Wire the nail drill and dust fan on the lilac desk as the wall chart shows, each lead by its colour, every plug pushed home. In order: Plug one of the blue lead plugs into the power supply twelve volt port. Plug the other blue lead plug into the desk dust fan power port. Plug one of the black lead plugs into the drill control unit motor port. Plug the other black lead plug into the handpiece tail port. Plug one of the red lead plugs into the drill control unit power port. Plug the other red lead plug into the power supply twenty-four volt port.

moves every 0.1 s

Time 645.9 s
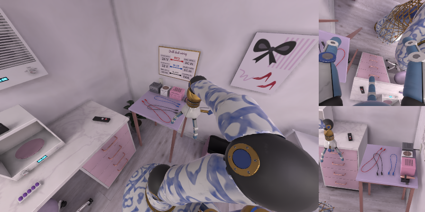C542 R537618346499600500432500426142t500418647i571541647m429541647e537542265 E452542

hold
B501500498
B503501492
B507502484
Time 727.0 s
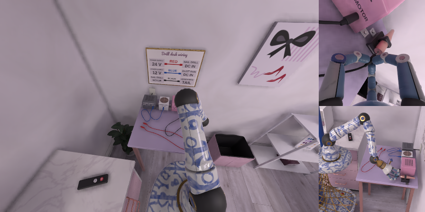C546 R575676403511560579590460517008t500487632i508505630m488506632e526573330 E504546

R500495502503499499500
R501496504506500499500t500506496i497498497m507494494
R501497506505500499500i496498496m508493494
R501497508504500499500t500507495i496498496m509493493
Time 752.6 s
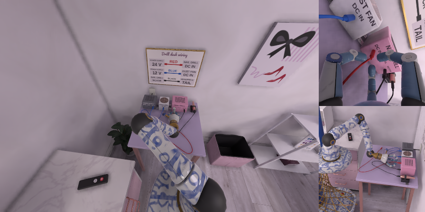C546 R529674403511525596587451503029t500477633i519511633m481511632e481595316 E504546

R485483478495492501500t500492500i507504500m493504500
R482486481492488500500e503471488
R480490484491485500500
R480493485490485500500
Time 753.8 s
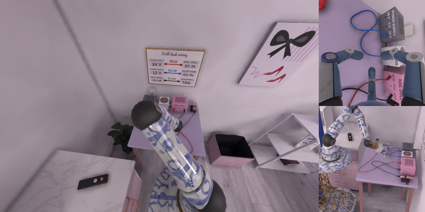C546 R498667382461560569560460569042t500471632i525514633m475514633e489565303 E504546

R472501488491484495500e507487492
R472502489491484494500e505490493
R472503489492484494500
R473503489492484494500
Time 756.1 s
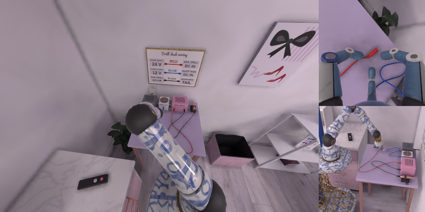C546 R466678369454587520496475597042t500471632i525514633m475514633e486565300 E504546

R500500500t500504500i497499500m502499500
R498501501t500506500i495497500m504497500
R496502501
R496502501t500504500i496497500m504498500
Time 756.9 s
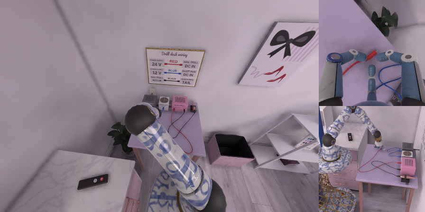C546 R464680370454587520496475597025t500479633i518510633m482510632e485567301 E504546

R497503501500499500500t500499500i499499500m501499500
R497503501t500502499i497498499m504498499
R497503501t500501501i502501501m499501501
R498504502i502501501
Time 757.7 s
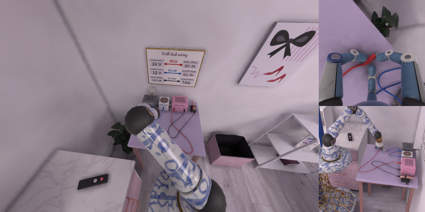C546 R462683371454587520495475597023t500480633i517510633m483510632e483570303 E504546

R501503500
R501503501
R500504501
R500500500
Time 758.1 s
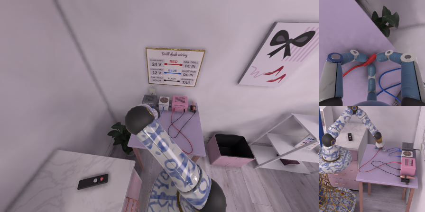C546 R462684371454587520495475597023t500481632i517510633m483510632e483571304 E504546

Rm499500501
Rt500499501
hold
Rt500499501
hold
Rt500503501i497498500m502498500
R500502500t500505500i496498500m504498500
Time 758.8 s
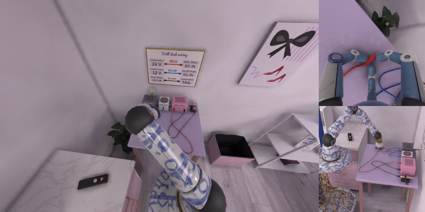C546 R462684371454587520495475597020t500482633i516509633m484509632e483570303 E504546

R499503500i496498500m504498500
R499503500t500504500i496498500m504498500
R500503500t500504500i496497500m504497500
Rt500498500i496497500
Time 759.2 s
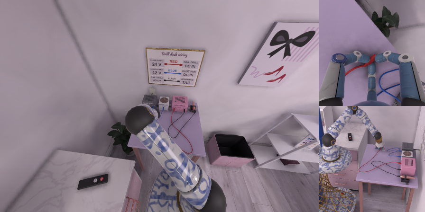C546 R462684371454586520495475597013t500486633i514508633m488507633e483571304 E504546

Rt500501499i497498498m502498498
R500504500500500499500t500504497i493496495m505497495
Rt500507496i491495494m507496494
hold
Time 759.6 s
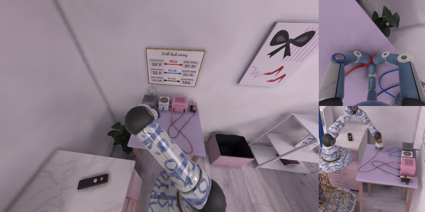C546 R462684371454587520495475597008t500487632i509505628m489507632e483571303 E504546

Ri496497499m508494494
R500501501t500506497i499499502m508493494
R500495502
R500488503501501501500
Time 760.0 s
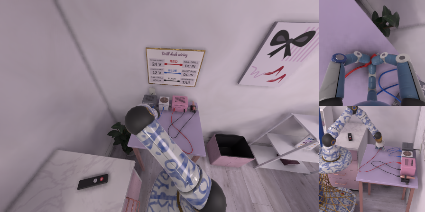C546 R462683371455587520495475597007t500487632i508504629m489507633e484570303 E504546

R500484505502504503500i501501503m507493494
R500484507503508506500t500504496i502502503m505493494
R500487508505511508500i502502503
R500491508506513509500
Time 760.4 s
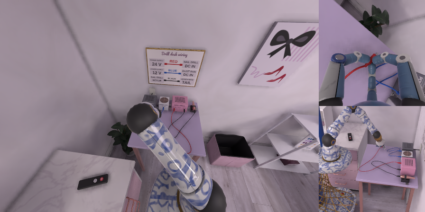C546 R461677374450581531510470595008t500487632i509505630m489507632e486566301 E504546

R500493508507515510500t500505497m505493494e497498494
R500494509507515509500m506493494e492502492
R500494510507516508500t500506496i500500501e489505491
R500495511508516508500i499499500m507492493
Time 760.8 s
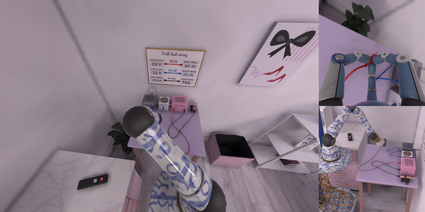C546 R461674379449571550535465587009t500486632i509506631m489507632e484566299 E504546

R500496513508516507500t500507495i498499499m507491492
R499497514508517505500m508491492
R498498515507517504500i498499500
R498498515506518504500
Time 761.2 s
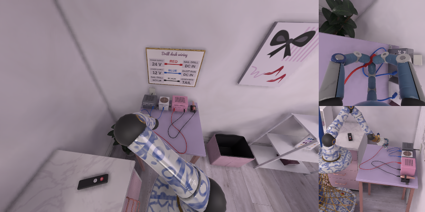C546 R461673386459561567558460571009t500486632i509506631m489507632e478570294 E504546

R499498516506519503500e478519482
R499499518505519502500e477522482
R498500519504519501500
R498500520502519500500
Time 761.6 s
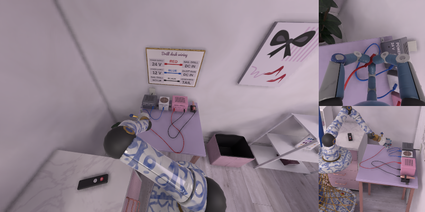C546 R462673394477556579576459551009t500486632i509505631m489507632e470578288 E504546

R498501519501519499500
R498501519500519499500i499499501m508490492
R498502520499519500500
R499503521498519500500
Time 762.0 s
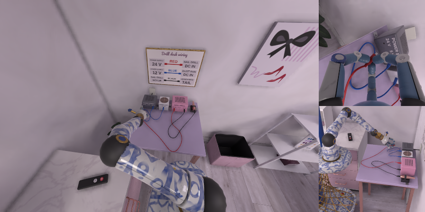C546 R462674402500558581587459529008t500486632i509505632m489506632e464588286 E504546

R499505524498516500500
R500507526498511500500
R502507524499506500500t500506495i501500500m507493493
R502506518t500507495m507492492
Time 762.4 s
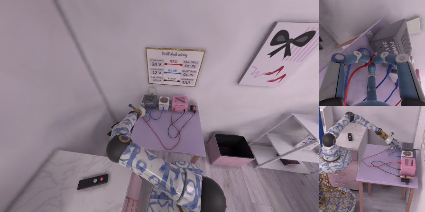C546 R462677412512560579590460517009t500486632i509505631m489506632e463598292 E504546

R501503509
Rt500505496i502500501m505494494
hold
Rt500506496i501500501m506493494
hold
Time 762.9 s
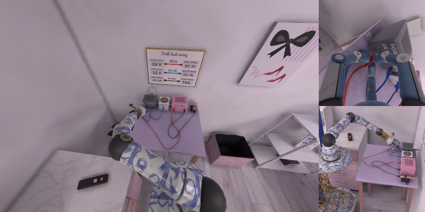C546 R462677414511560579590460518010t500486632i510505632m489507632e464600294 E504546

R500499502
R500498504
R500498505
R501499505
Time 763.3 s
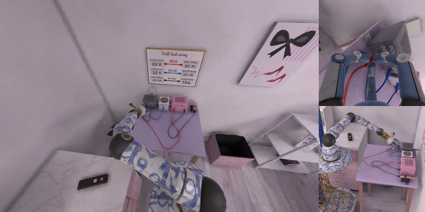C546 R462677415511560579590460518010t500486632i510505632m489507632e464600295 E504546

R501499505
R501499504
R500499503
R501500502
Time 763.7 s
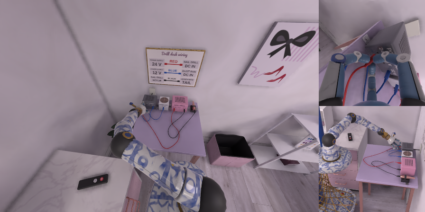C546 R463676417511560579590460518010t500486632i510505632m489507632e465600296 E504546

R501501501
R501501501
R501501501
R501501502
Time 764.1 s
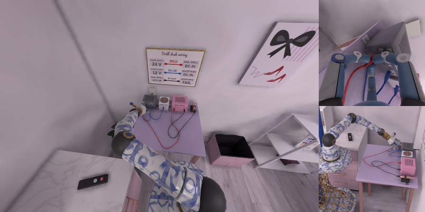C546 R463677417511560579590460518010t500486632i511505632m488506632e465601297 E504546

R501500502
R502500502
R500500500
hold
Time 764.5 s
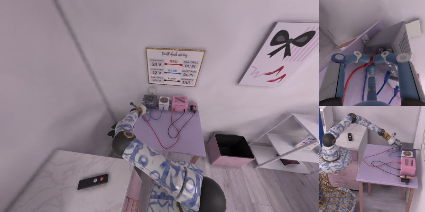C546 R463677418511560579590460518010t500486632i511505632m488506632e465601297 E504546

hold
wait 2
Ri499501500
R501499500
R501497500
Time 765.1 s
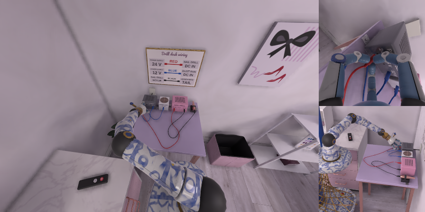C546 R463677417511560579590460518010t500486632i510506632m488506632e465601297 E504546

R500496501
R500495503503499499500t500505497i496497496m506494495
R501495504506499499500t500506497i495496496m507494495
R501497505506500499500t500506496i495497496m508493494
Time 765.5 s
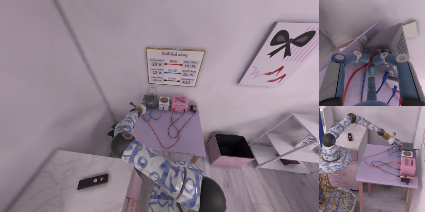C546 R463675418511557581589458517007t500486632i507504629m488506632e464602296 E504546

R500498506t500507496i497498498
hold
R501499504i500500501
hold
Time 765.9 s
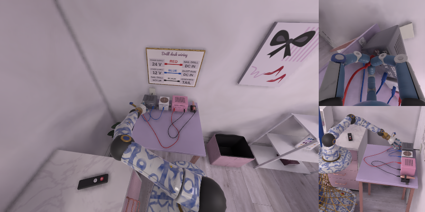C546 R463675419512555583589458516006t500486632i505503628m488506632e463604295 E504546

hold
R502500502t500505497m506495496
R501500501t500501499m502499499
R501500500t500499500m499500500
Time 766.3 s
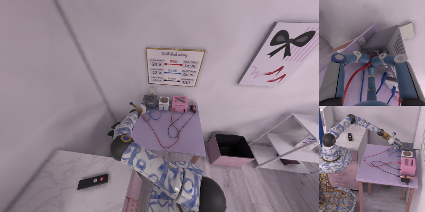C546 R463675419511555583589458516007t500486632i505503628m487506632e463604295 E504546

R501501499502500500500t500498500i501501500m499501500
R501503495507500500500t500498500i502501500m498501500
R500504492512500499500t500498500i503502500m498501500
R499504492515501498500t500497500i503502500m497501500
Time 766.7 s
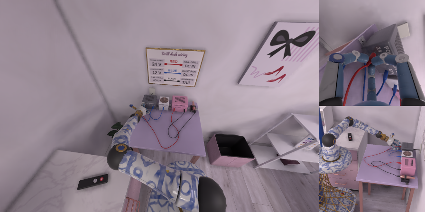C546 R463676417512545589589456510012t500483632i507504628m485507632e460612289 E504546

R499503494516500498500i504502500m498501500
R500503496516500498500t500499500i506503502m499501500
R500502497515500498500t500504500i502501504m503500500
R499502499510500499500t500506500i500500504m505499500
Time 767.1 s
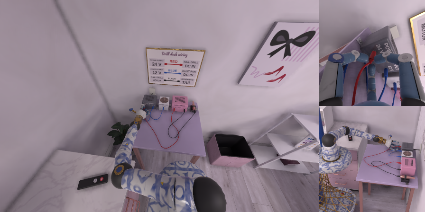C546 R464677415513526596588452501015t500484632i512507631m485508632e459637278 E504546

Rm504498500
R500500501t500505500i496498501m504497500
Rt500504500i496498500m504497500
R501499501t500504500i498499500m504498500
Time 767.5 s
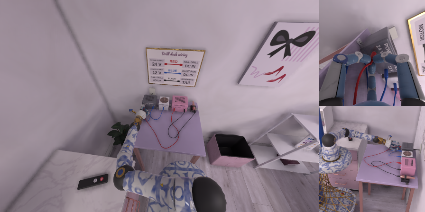C546 R463677416513524596588452500007t500489633i509506633m490506633e460642277 E504546

R501500502t500502498i496497497m503498497
R501499504t500508494i488493491m511494491
R501498505t500513490i482489484m517490485
R501498507t500515489i480488482m520489483
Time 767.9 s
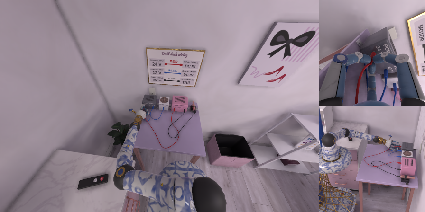C546 R463677416513524596588452500006t500489632i509506633m489506632e460642278 E504546

R502498509
R502499510
R502500511
R502500510
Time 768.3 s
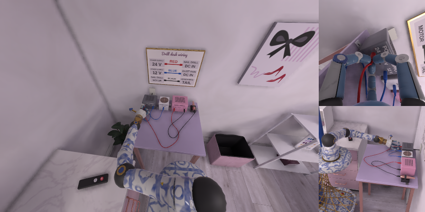C546 R463676418513524596588452500006t500489632i509506633m489506632e461642280 E504546

R502500511
R502500511
hold
R502500507
R501500504
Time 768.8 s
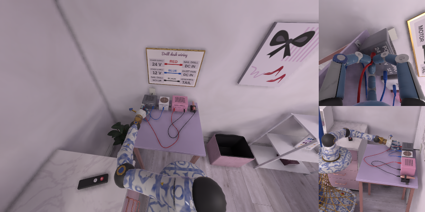C546 R463676418513524596588452500006t500489632i509506633m489506632e461642279 E504546

R501500504
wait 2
R501500503
R501500501
R501500499
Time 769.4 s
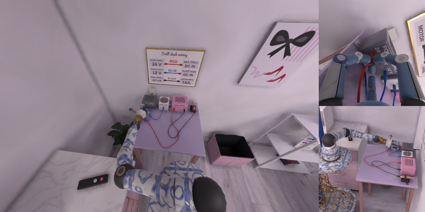C546 R463676417513524596588452500006t500489632i509506633m490506633e460642278 E504546

R500500498
R500500498t500513491i482489484m518490485
Rt500514489i481489482m519490483
Rt500515489i480488482m520489482
Ri480488481
Ri480488482
Rt500509492i487492487m513493487
R500500499t500497497i500500495m501500495
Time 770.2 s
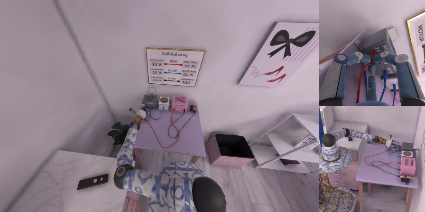C546 R463676417513524596588452500006t500489633i509505634m490505634e460642278 E504546

R500499499t500489501i510505499m491505499
R499499498t500487502i512507500m489507500
R499498496t500491501
R499498495t500497499i504503501m496503501
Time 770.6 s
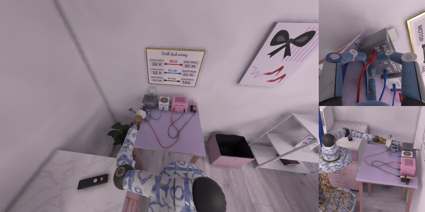C546 R463676416513524596588452500029t500477634i519511632m481511632e460641277 E504546

R499497492
R499495488t500499500i501501500m499501500
R498490480499500500500t500493500i506503500m494503500
R496484473496500500500t500489503i511506504m489506504
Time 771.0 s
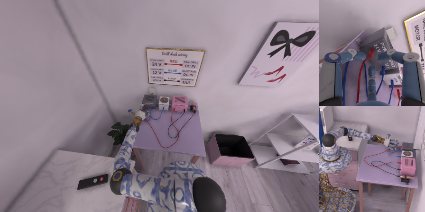C546 R463674411513524596588452500034t500474633i522513633m478513633e458638272 E504546

R496477469491500501500t500488508i513507510m487507510
R496475469486501502500t500488512i512507512m488507512
R496474471483501502500
R497473475482500502500t500496504
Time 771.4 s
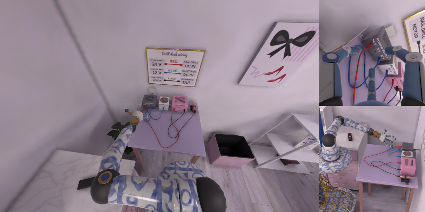C546 R461664397512540591589454508068t500459644i537521645m463521645e455608266 E504546

R498474481484500501500t500497502
R499477487488501501500t500500499
R499480493492501501500t500499500
R499484496
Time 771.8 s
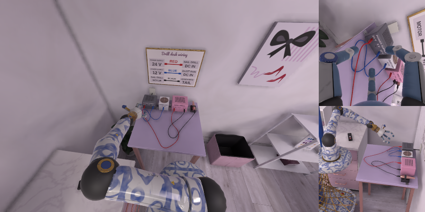C546 R460655391511556582589458516069t500458645i537522646m463522646e461584267 E504546

R500491498498500500500t500499500
R500497500499500500500
R500499501
hold
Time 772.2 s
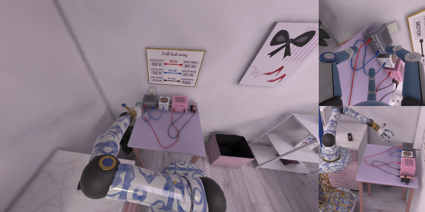C546 R460653390511557581589458517070t500457645i537522646m463522646e462581267 E504546

hold
hold
hold
hold
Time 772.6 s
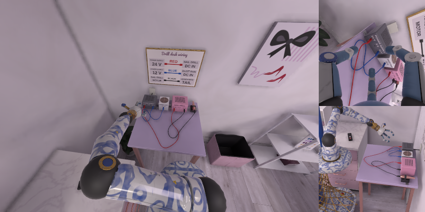C546 R460652391511557581589458517070t500457645i537522646m463522646e462581267 E504546

hold
hold
hold
hold
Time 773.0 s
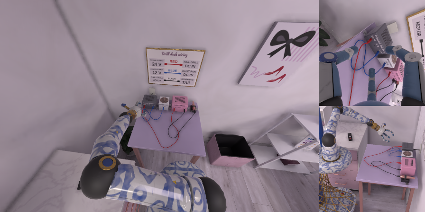C546 R460652391511557581589458517070t500457645i537522646m463522646e462581267 E504546

done
